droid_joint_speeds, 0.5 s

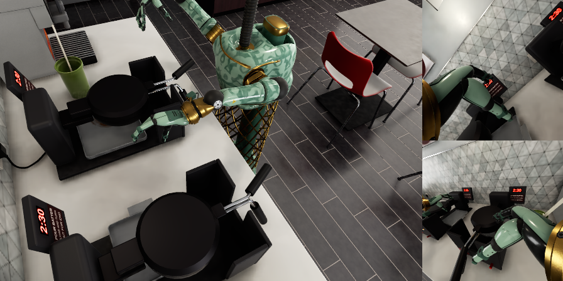R joints 140 50 94 85 126 73 -114, 374 -94 325, -6 79 -61, 100 5 -4, 81, tips 13 -10 103, 18 89 104, 3 90 105. L joints 157 42 24 74 -62 -22 16, 555 311 253, 60 0 -80, -80 1 -60, 80, tips 13 8 104, 18 -85 106, 3 -86 105. Torso joints 634. Camera 644 763 856, -32 -50 -81, -89 46 6

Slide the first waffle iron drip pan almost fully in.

[0.00, 0.00, 0.00, 0.00, 0.00, 0.00, 0.00, 0.00, 0.000, 0.000, 0.000, 0.000, 0.000, 0.000, 0.000, 0.000, 0.000, 0.03, -0.01, -0.02, 0.03, -0.01, 0.01, 0.02, 0.00, 0.000, 0.000, 0.000, 0.000, 0.000, 0.000, 0.000, 0.000, 0.000, 0.000]
